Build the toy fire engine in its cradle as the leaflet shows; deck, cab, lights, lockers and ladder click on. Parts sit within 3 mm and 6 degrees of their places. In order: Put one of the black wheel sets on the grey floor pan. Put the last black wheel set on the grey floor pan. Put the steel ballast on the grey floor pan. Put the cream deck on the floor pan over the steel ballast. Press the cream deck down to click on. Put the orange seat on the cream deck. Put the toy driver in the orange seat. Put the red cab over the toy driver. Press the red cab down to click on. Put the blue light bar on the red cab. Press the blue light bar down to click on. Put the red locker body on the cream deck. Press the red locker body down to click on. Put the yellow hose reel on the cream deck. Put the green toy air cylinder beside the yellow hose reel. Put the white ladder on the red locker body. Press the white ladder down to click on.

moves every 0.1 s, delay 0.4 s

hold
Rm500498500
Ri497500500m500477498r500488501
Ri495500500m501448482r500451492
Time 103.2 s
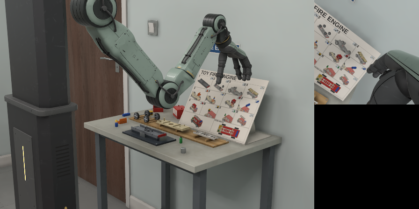C514 R576587714500600500577500564115t519487648i527625649m505626650r484626645e506589654

Ri493500499m502435455r502430465
Rm502453449r503440438
Rm502479464r504471444
hold
Rm501498492r500500491
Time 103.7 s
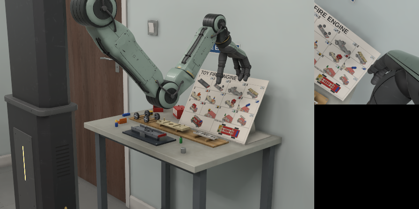C514 R576587714500600500577500564099t519487648i524624649m506586640r483593643e506589654

Ri500501500m500500494r500500498
R501501496498500499500t500503501i500497500
R503502491496500497500t500505501i500496500
R505504484494500494500t500504501
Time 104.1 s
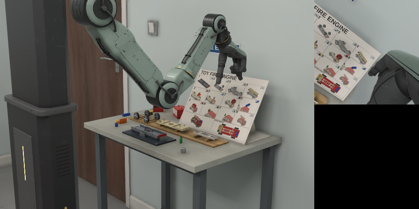C514 R576587714500600500577500564080t520487647i520621650m508552595r487548581e506589654

R508505478491500492500t500504501
R509505472488500490500i500498500
R510505469486499489500t500508501i500493501m500500498r500500498
R511505468486499488500t500501500i499500500m500500499r500500499
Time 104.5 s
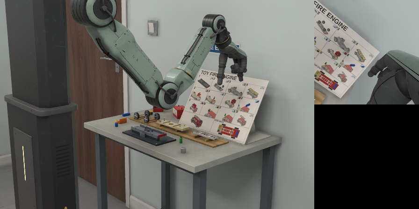C514 R577588711503600496577500564075t520491649i520617650m508553590r487548580e505590654

R511506467485500488500i499500500
R511506466485500488500t500498499i500504499m500500501r500500501
R511508467486500488500i500502500
R511510467486500487500
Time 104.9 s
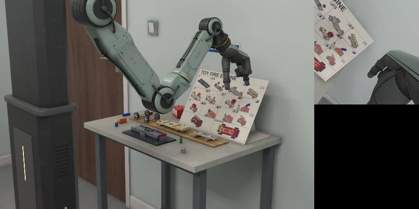C514 R582590697519596479576500564067t520497650i520613650m508553589r487548579e502593651

R511513467485500487500
R511516469486500489500
R510520472488500490500
R507520478491500492500
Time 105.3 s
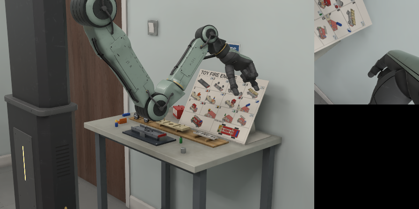C514 R588592682535584460576499564070t520495649i519616650m508553589r487548580e496599646

R504519486494499495500
R502512494497499497500
R501505498
hold
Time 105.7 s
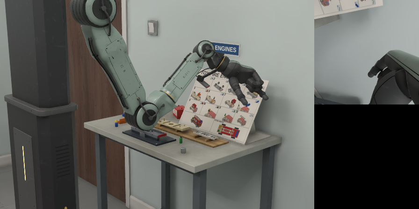C514 R593599668547569445576500565070t520495649i519616650m508553589r487548580e487605639

hold
hold
B500500501
B500500505
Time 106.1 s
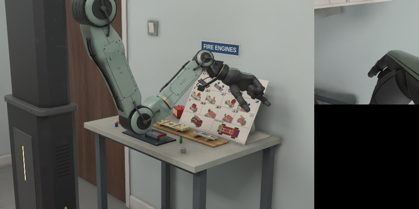C514 R594603665550564443576499565070t520495649i519616650m508553589r487548580e483607635

B500500510
B500500516
B500500521
R499500501 B500500525
B500500529
R500500501 B500500534
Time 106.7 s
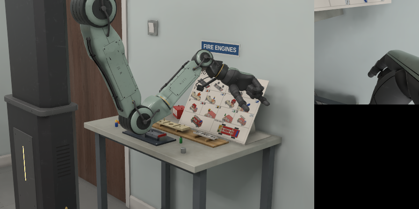C514 R593603667551565443575499566070t520495649i519616650m508553589r487548580e482607636

B500500538
B500500542
B500500546
R499500500 B500500550
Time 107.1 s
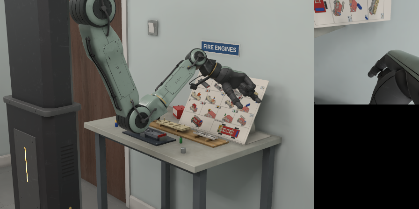C514 R587603679555565447570499572070t520495649i519616650m508553589r487548580e480607639

B500500554
B500500557
B500500559
B500500562
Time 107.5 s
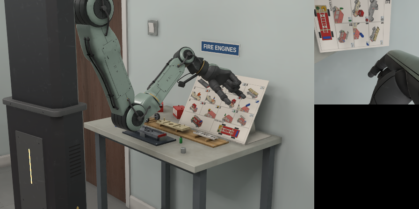C514 R577603698561565455560499580070t520495649i519616650m508553589r487548580e475607645

B500500564
B500500566
R499500501 B500500567
B500500569
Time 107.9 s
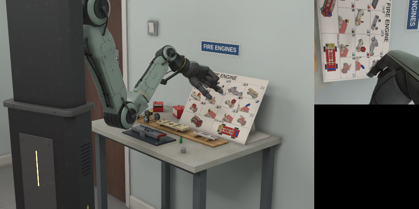C514 R558603720568565466545499589070t520495649i519616650m508553589r487548580e467607651

B500500570
B500500571
B500500571
B500500570
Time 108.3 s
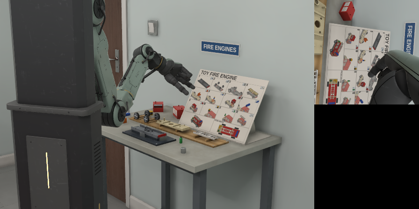C514 R531603742574565480527499596070t520495649i519616650m508553589r487548580e456607656

B500500569
B500500569
B500500568
B500500566
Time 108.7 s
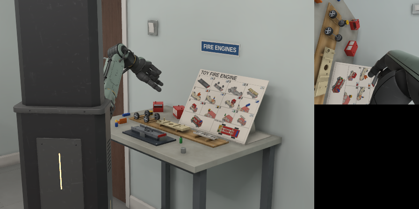C514 R499603760576565496505499600070t520495649i519616650m508553589r487548580e444607659

B500500564
R501500500 B500500562
B500500559
B500500556
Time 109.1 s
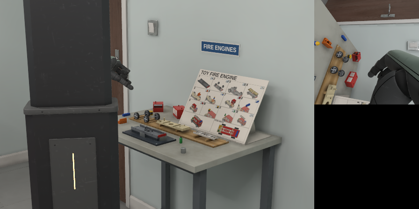C514 R464603769575565513484499599070t520495649i519616650m508553589r487548580e432607659

B500500553
B500500550
B500500546
B500500542
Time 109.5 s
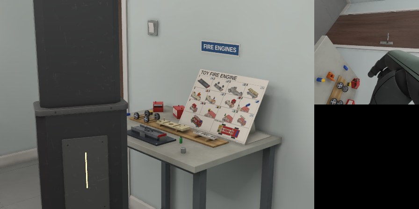C514 R432603772572565527466499594070t520495649i519616650m508553589r487548580e421607657

R501500500 B500500538
B500500534
B500500529
B500500524
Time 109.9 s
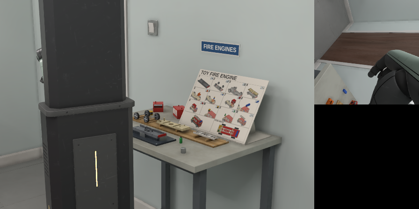C514 R406603769567564537452499588070t520495649i519616650m508553589r487548580e413607654

R501500500 B500500520
B500500515
B500500510
B500500505
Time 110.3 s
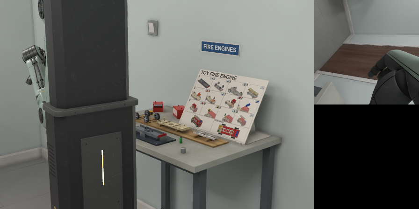C514 R389603765562564544443499582070t520495649i519616650m508553589r487548580e408607652

B501500501
B505500500
B511500499
R500500501 B516500500
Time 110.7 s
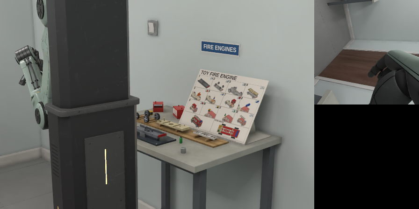C514 R381603762560564547439499579070t520495649i519616650m508553589r487548580e405607650

R499501502 B521500500
B526500500
B531500500
B536500500
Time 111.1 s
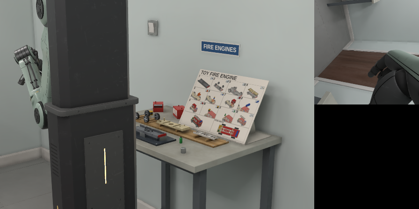C514 R380603764560565548438499579070t520495649i519616650m508553589r487548580e404607652

B540500500
B544500500
B548500500
B551500500
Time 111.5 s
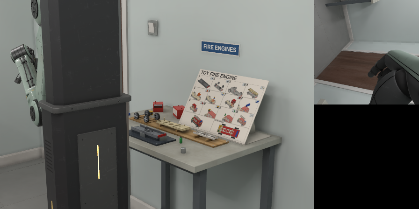C514 R373603773560565547438499579070t520495649i519616650m508553589r487548580e397607661

B554500500
B557500500
B560500500
B562500501
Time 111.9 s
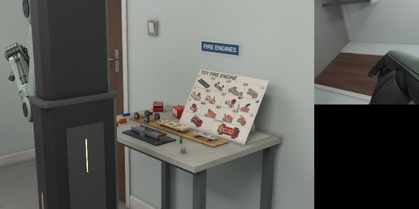C514 R362603788560565547438499579070t520495649i519616650m508553589r487548580e386607676

B564500501
B565500500
B565500500
B565500500
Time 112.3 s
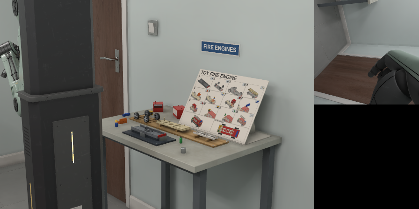C514 R347603808560565547438499579070t520495649i519616650m508553589r487548580e371607696

B566500500
B566500500
B564500501
B563500501
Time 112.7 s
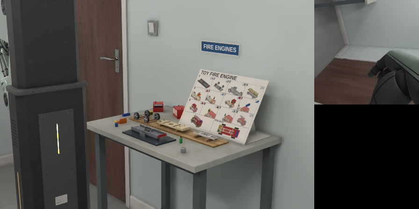C514 R329603831560565547438499579070t520495649i519616650m508553589r487548580e354607719

B561500500
B559500500
B556500500
B554500500
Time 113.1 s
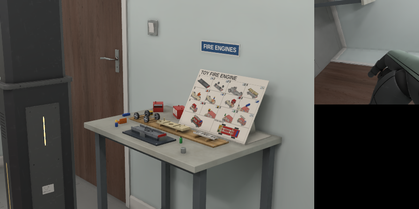C514 R312603854560565547438499579070t520495649i519616650m508553589r487548580e337607742

B550500500
B546500501
B542500501
B538500500
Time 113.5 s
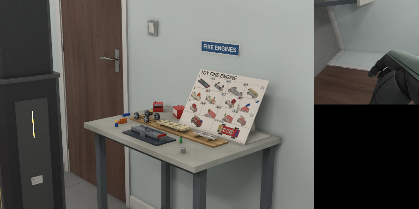C514 R296603875560565547438499579070t520495649i519616650m508553589r487548580e321607763

B534500500
B530500500
B525500500
B519500500
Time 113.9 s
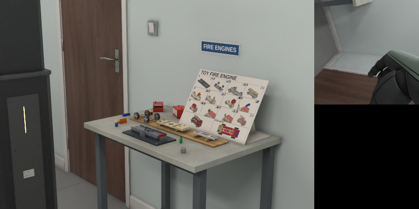C514 R283603891560565548438499579070t520495649i519616650m508553589r487548580e308607779

B514500500
B509500500
hold
B500500498
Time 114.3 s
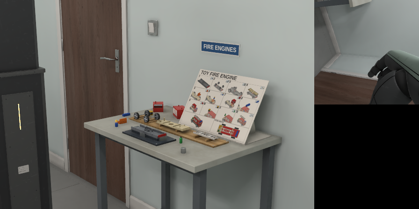C514 R275603902560565548438499579070t520495649i519616650m508553589r487548580e300607790

B500500494
B500500488
B500500483
B500500478
